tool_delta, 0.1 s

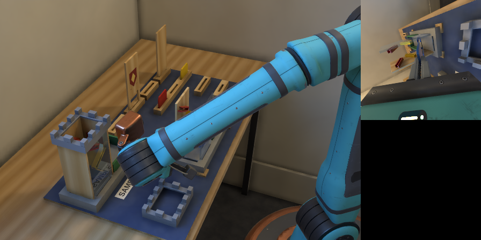R -5 705 825, 33 50 80, -19 87 -46, 4. Camera 842, 0 60 80, 100 0 0

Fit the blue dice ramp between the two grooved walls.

R500500507500501499496
